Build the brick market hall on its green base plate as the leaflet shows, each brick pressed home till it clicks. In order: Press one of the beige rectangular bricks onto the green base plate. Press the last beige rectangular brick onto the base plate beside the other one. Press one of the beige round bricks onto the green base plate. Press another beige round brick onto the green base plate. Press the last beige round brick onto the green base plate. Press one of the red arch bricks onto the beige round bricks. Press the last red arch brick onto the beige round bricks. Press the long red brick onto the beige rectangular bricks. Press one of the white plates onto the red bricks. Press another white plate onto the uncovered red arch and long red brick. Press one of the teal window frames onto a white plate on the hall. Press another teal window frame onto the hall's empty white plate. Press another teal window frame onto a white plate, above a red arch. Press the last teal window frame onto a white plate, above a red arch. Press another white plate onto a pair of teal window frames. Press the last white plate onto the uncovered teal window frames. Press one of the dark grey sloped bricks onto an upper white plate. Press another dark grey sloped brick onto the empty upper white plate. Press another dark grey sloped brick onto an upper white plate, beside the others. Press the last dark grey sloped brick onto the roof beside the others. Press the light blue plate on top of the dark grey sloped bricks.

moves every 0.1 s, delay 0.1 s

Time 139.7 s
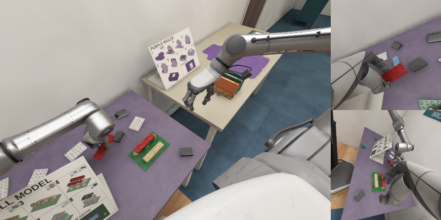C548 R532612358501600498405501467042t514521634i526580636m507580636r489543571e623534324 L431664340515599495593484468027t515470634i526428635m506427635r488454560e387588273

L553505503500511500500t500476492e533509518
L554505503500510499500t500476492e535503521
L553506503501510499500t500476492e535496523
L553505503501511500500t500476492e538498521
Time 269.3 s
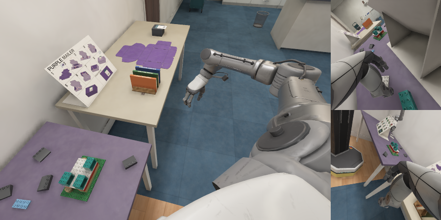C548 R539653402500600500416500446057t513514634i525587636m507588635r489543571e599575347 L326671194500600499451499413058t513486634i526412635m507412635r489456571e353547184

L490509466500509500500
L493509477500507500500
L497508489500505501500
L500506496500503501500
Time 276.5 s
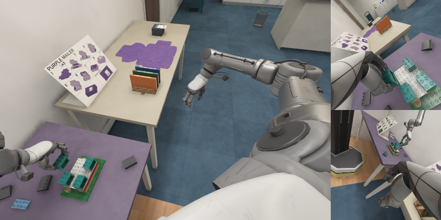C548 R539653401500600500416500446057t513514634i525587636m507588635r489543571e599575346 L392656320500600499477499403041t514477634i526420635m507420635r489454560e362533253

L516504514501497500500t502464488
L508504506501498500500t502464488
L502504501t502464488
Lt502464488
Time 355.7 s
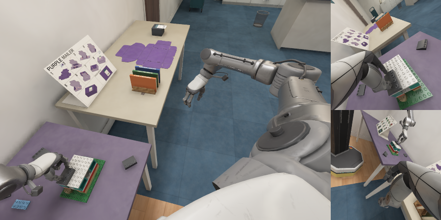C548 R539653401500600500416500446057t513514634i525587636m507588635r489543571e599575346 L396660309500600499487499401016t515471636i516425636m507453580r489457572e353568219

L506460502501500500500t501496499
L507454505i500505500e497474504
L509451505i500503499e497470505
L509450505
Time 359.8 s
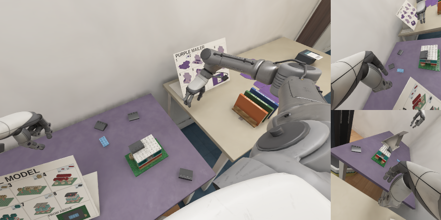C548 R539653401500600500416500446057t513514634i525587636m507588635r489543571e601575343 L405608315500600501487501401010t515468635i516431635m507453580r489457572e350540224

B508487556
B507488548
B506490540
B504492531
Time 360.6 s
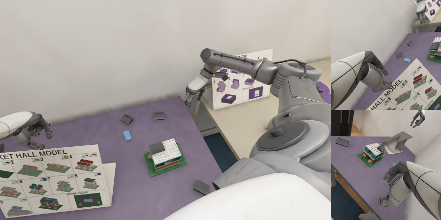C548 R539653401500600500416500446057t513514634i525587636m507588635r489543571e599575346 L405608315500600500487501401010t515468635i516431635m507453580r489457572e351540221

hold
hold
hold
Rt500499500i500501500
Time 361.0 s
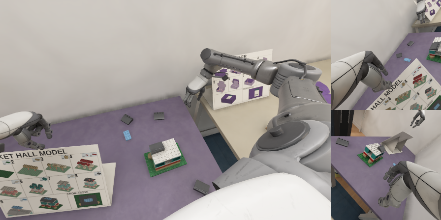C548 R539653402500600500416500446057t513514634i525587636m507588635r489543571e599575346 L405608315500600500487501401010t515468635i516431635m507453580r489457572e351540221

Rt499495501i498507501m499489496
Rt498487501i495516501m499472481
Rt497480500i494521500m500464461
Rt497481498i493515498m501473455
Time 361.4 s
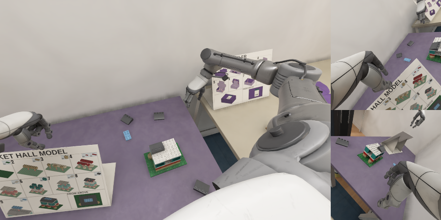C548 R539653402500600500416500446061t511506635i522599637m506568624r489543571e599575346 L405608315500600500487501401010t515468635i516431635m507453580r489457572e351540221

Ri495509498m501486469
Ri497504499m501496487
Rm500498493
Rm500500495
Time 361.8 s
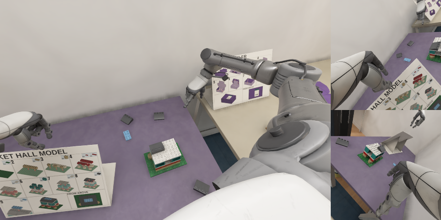C548 R539653402500600500416500446073t509490633i516612634m507547585r489543571e599575346 L405608315500600500487501401010t515468635i516431635m507453580r489457572e351540221

R498499498
R494501499500502500500
R487505500500504500500
R477510501500506500500
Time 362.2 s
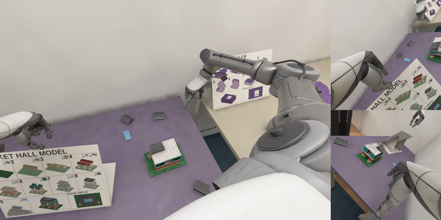C548 R537654402500600500415499448073t509490633i516612634m506547581r489543571e598576347 L405608315500600500487501401010t515468635i516431635m507453580r489457572e351540221

R467515502501508500500t501506501i500497501
R459519503501510500500t502510501i500493501
R455521504501511500500t502512501i500490501
R454521504501512500500t502510500i500490500
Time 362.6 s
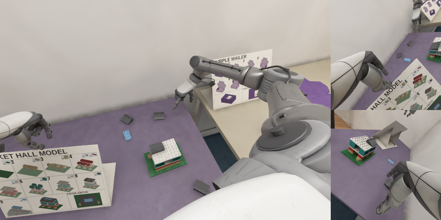C548 R523661403500600499409500459063t510497634i516606636m506547581r489543571e592582348 L405608315500600500487500401010t515468635i516431635m507453580r489457572e351540221

R454521504501512500500t501504500i500497500
R454521503501512500500t501503500i500496500e468517507
R455521503501512500500t500504500m500500499
R459521503501512500500t500511500i500490500m500500497r500500498
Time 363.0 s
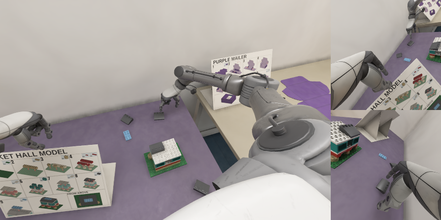C548 R503671405500600499403500475052t511504634i516599636m506547581r489543571e580590351 L405608315500600500487500401010t515468635i516431635m507453580r489457572e351540221

R466520503501512500500t500501500i500500499m500500499r500501500
R476517502501510500500t500497500i500501500m500500501r500500501
R487513500501508501500r500500501
R495508499501506501500m500500501
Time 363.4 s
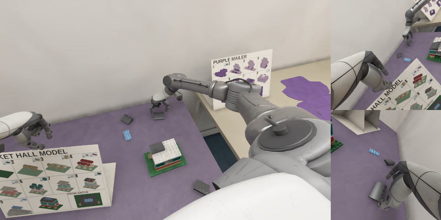C548 R490679407501600499400501491049t511507634i516597635m506547580r489544571e569596351 L405608315500600500487501401010t515468635i516431635m507453580r489457572e351540221

R500504499
R500501499501501500500
R500500499
hold
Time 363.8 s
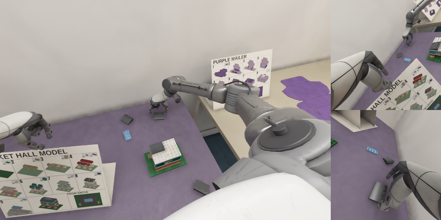C548 R489681407500600500400500495050t511505634i516597636m506547580r489543571e568598351 L405608315500600501487501401010t515468635i516431635m507453580r489457572e351540221

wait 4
R500498499
hold
hold
hold
R501502499
R501506499
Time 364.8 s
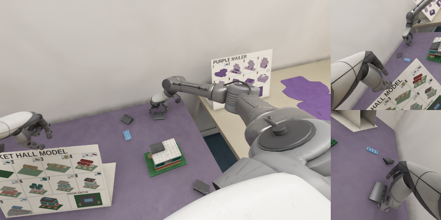C548 R489681407500600500400500495051t511505634i516597636m506547580r489543571e568598351 L405608315500600500487501401010t515468635i516431635m507453580r489457572e351540221

R500512498
R499515499
R500513499
R500508499
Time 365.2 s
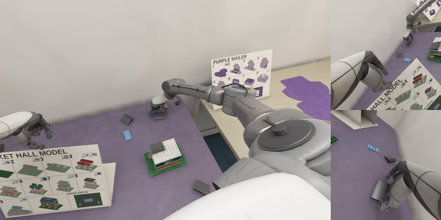C548 R489686407500600500400500495051t511505634i516597636m506547580r489543571e566600350 L405608315500600500487501401010t515468635i516431635m507453580r489457572e351540221

R501503499
hold
hold
R500499499t501503500i500498500
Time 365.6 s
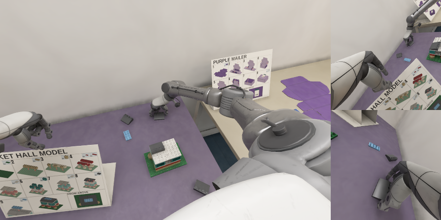C548 R490689407500600500400500495050t511505634i516597636m506547580r489543571e564602349 L405608315500600501487501401010t515468635i516431635m507453580r489457572e351540221

Rt501504500i500497500
Ri500496500
Rt501504500i500496500
Rt501504500i500496500
Ri500496500
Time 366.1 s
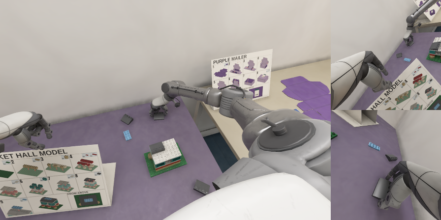C548 R489689407500600500400500495044t512510634i516593636m506547580r489543571e564602349 L405608315500600500487501401010t515468635i516431635m507453580r489457572e351540221

Rt501504500i500496500
Ri500496500
Rt500499500i500500499
Rt500505500i500494500m500500499r500500499
Rt501512499i501488499m500500496r500500497
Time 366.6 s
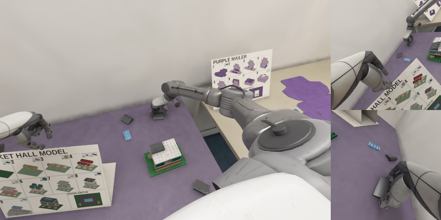C548 R489689407500600500400500495040t512512634i516590635m506547580r489543571e564602349 L405608315500600500487501401010t515468635i516431635m507453580r489457572e351540221

Rt501518499i501483499
Rt500517498m500500496r500500497
Rt501518498i501483498m500500497r500500497
R500497499t501517498m500500497r500500497
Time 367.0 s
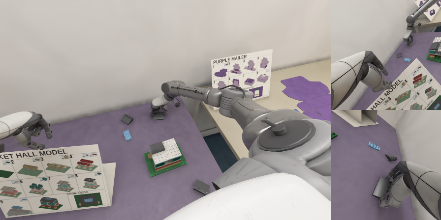C548 R489689407500600500400500495037t513514634i516588636m507547576r489543568e564602349 L405608315500600500487501401010t515468635i516431635m507453580r489457572e351540221

R500495499t501517498m500500497r500500497
R501490499t501517498m500500497r500501497
R501483499t501517498m500500497r500501497
R501473499500499500500t501517498i502482498m500500497r500501497e509486506
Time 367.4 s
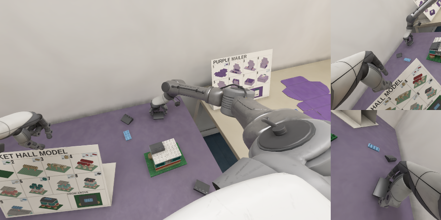C548 R490686407500600500400500495037t513514634i516588636m507547572r489544564e565601349 L405608315500600500487501401010t515468635i516431635m507453580r489457572e351540221

R500464498500498500500t501517498m500500497e512481508
R501457498500498500500t500517498m500501497r500501498e513479508
R501453497500497500500t500517498e513478507
R503454491500496500500t501517498r499502499e516479505
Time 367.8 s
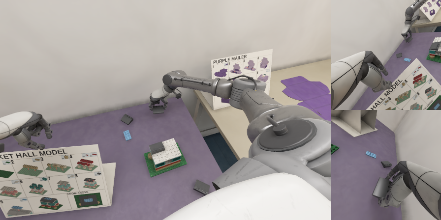C548 R490671407500600501400500493038t513514634i517588636m507548568r489545561e572593352 L405608315500600500487501401010t515468635i516431635m507453580r489457572e351540221

R505462482499496500500t501517498e519481502
R508474471499497500500t501517498
R511485460499497501500t501517498
R514492452499496501500t501517498
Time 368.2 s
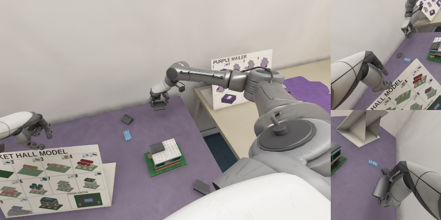C548 R492657398501600501401501487038t513514634i517588636m507548568r488547560e582584352 L405608315501600500486501401010t515468635i516431635m507453580r489457572e351540221

R515496449499496500500t501517498
R515498448499496500500t501517498
R515498448499497500500t501517498
R515497448499497500500t501517498
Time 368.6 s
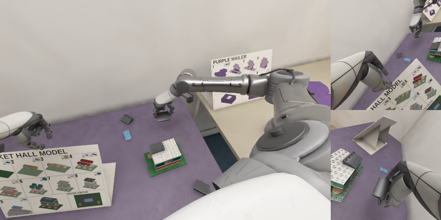C548 R498655376500600501402500482038t513514634i517588636m507548568r488547560e596581346 L405608315500600500487501401010t515468635i516431635m507453580r489457572e351540221

R515498447499496500500t501517498
R514498447499496500500t501517498
R514497448499496500500t501517498
R514498451500496500500t501517498
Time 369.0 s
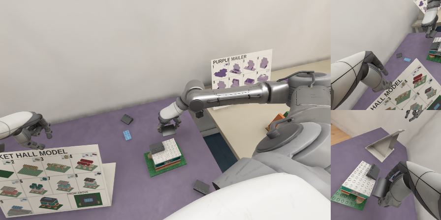C548 R504654354500600500403500477038t513514634i517588636m507548568r488547560e607578339 L405608315500600500486501401010t515468635i516431635m507453580r489457572e351540221

R513500454500497500500t501517498
R510503461499497500500t501517498
R508505473499497500500t501517498
R505506484499497500500t501517498
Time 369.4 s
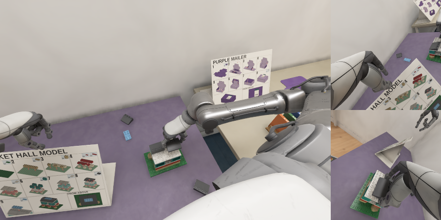C548 R509655337500600500404500472038t513514634i517588636m507548568r488547560e614577333 L405608315500600501486501401010t515468635i516431635m507453580r489457572e351540221

R502506492t501517498
R500504498t501517498
Rt501517498
Rt501517498
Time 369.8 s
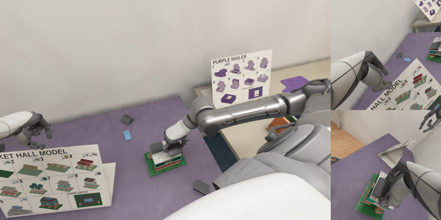C548 R510657334500600500404500470038t513514634i517588636m507548568r488547560e615578331 L405608315500600500487500401010t515468635i516431635m507453580r489457572e351540221

Rt501517498
Rt501517498
Rt501517498
Rt501517498
Rt501517498
Rt501517498
R500502499501500500500t501517498
R500505499502499501500t501517498
R500509499502499501500t501517498
R499514499t501517498
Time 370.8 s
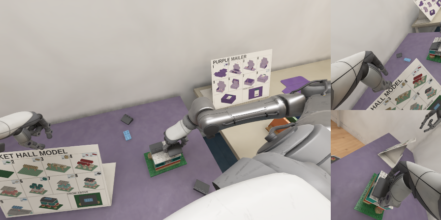C548 R510658334500600501405500470038t513514634i517588636m507548568r488547560e615579331 L405608315500600500487501401010t515468635i516431635m507453580r489457572e351540221

R499515500501500500500t501517498
R499511500t501517498
R499506499t501517498
R498502500t501517498
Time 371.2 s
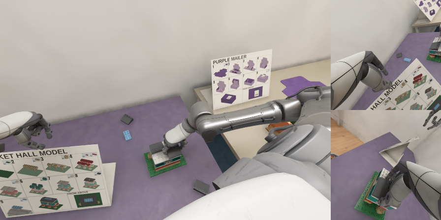C548 R510664335499600502405500470038t513514634i517588636m507548568r488547560e614584330 L405608315500600500487501401010t515468635i516431635m507453580r489457572e351540221

R498501500t501518498
R498501500t501518498
Rt501518498i500483498
R499501500t501518498
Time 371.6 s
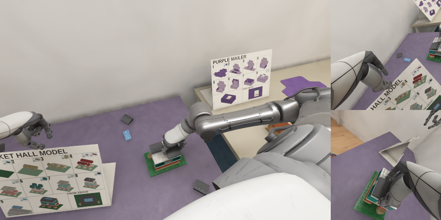C548 R509664335500600502405500470038t512513634i517588636m507548568r488547560e613585330 L405608315500600501487501401010t515468635i516431635m507453580r489457572e351540222

Rt502518498
Rt501518498
Rt502518498
Rt501518498
Rt501518498
Rt501518498
Rt501518498i502483498
Rt501509499i501492499
Rt500499500i499500500
Ri500501500
Ri500501500
Rt500499500i500501500
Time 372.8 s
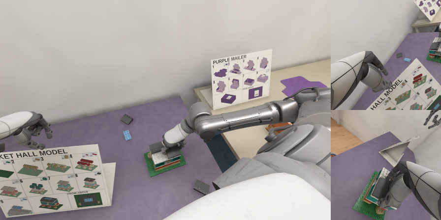C548 R509665335500600502405500470041t512511634i516589635m507548568r488547560e613585330 L405608315500600500487501401010t515468635i516431635m507453580r489457572e351540221

Ri500501500
Rt500497500i500504500
Ri500503500
Ri500503500m500500502r500499502
Ri500502500m500499506r500498505
R500497499r501497507
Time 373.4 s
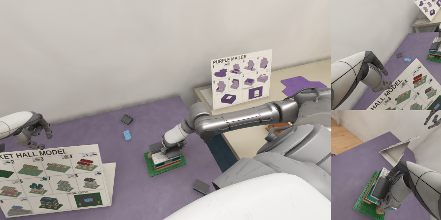C548 R509665335500600502405500470045t512509634i516593635m507548568r488547561e613585330 L405608315500600500487501401010t515468635i516431635m507453580r489457572e351540221

R500494499m500500507r501498507
R500491498t500502500i500496500m500500507r501499507
R499487497t501505500i500492500m500500506r500500504
R499488497499500500500t501508500i500489500
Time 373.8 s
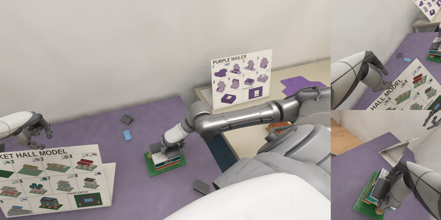C548 R509663335499600502405500469046t512509634i516594635m507547577r490544569e614584330 L405608315500600500487501401010t515468635i516431635m507453580r489457572e351540221

R498492496t501510500i500489500
R498497496499500499500t501509500i500489500
R499499497t501508500i500489500
Rt501507500i500489500
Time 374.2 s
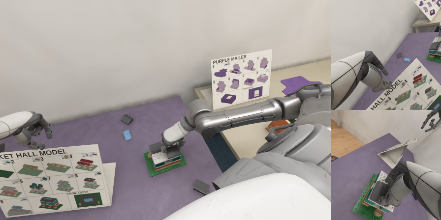C548 R508659334500600501405500469029t513518634i516580635m507547580r489544571e614582331 L405608315500600500487501401010t515468635i516431635m507453580r489457572e351540221

Rt501507500i500489500
Rt501509500i500494500
Rt501510500i500495500
Rt500503500i501495499
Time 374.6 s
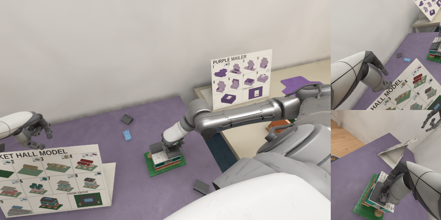C548 R508659334500600501405500470014t515527634i516568636m507547580r489544571e613583331 L405608315500600500487501401010t515468635i516431635m507453580r489457572e351540221

Rt501513496i503483495m500500498r500500498
Rt500501500i500499500m500500501r500500501
Ri499503501m500500501r500500501
Rt500505499i500498499m500500499r500500499
